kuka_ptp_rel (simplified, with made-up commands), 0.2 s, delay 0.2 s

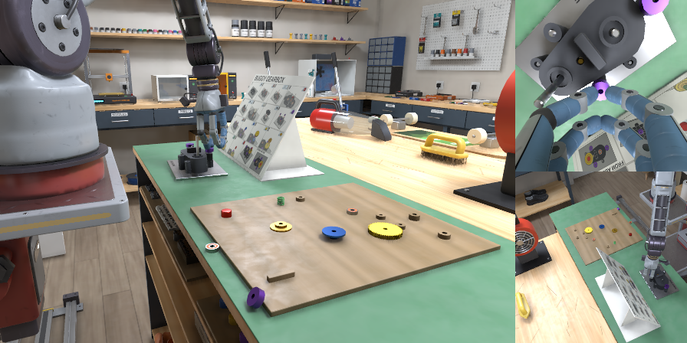R joints -51 45 100 -8 34 9, 602 438 80, 8 -3 -100, 67 75 3, 7, tips 19 -10 147, 18 13 148, -18 4 146, -18 -6 145. Torso joints 520. Base. Camera 288 -566 289, 39 88 -27, 91 -41 0

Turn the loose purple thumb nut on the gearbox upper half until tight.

PTP_REL {A1 0.31, A2 -0.17, A3 0.34, A4 1.23, A5 -2.13, A6 -22.58}
GRIP(9.7)
SET_thumb({thumb_x -0.6, thumb_y -13.8, thumb_z 4.9})
SET_index({index_x 0.0, index_y 18.0, index_z 7.1})
SET_middle({middle_x 0.0, middle_y 19.3, middle_z 6.0})
SET_ring({ring_x 0.0, ring_y -18.3, ring_z 6.1})
